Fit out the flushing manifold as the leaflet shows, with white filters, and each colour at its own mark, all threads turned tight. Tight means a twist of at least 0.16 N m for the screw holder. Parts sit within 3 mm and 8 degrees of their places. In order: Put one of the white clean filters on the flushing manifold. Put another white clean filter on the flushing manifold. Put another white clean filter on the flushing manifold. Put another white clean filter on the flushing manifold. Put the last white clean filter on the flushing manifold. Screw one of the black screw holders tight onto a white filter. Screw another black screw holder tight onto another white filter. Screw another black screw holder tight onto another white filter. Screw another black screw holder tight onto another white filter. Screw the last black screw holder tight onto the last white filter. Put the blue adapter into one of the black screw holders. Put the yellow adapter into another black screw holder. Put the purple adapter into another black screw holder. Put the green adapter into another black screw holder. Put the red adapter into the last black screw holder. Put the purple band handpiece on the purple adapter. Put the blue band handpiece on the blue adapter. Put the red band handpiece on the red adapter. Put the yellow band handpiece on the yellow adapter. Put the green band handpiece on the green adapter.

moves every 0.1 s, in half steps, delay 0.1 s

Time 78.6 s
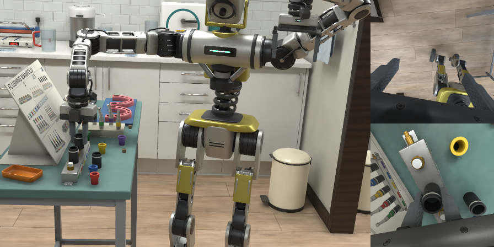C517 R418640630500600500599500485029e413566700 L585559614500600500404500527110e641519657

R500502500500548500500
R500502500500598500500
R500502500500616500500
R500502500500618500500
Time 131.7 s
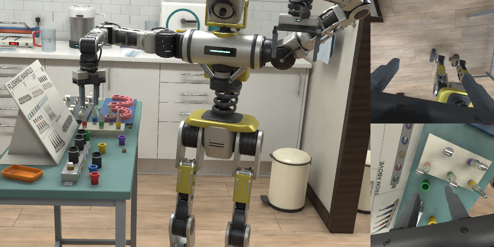C517 R417622686500600499578500562043e424566758 L585559614500600500404500527110e641518657

R467504601502482501500e567496572
R459504598501482498500e562496560
R454506595501482498500e557498550
R449508591502480501500e549498538
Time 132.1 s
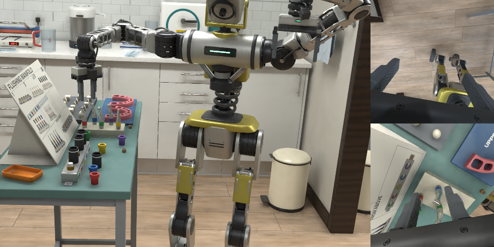C517 R410623708500600500569500572043e439565774 L585559614500600500404500527110e641519657

R443510589502480501500e539500529
R439510585500482500500e527506518
R434512581500482500500
R430516577502482501500
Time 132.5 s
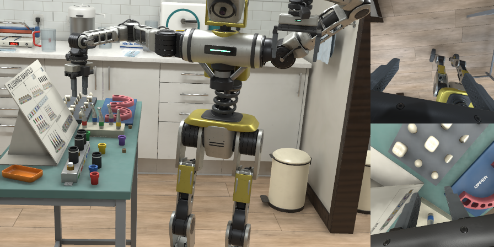C517 R398625728501600499559500581043e447565781 L585559614500600500404500527110e641518657

R424514571502482501500
R419516568502482501500e476508485
R418518563502482501500e468516479
R416520559502482501500e463516470
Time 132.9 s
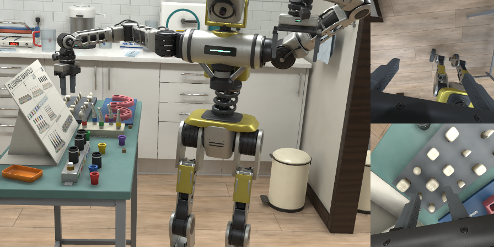C517 R382628744501600500547500588043e445566779 L585559614500600500404500527110e641519657

R414522555502484501500e451512459
R418524548500486503500e447514454
R427526537500488503500e449518449
R455528521502492501500e465516461
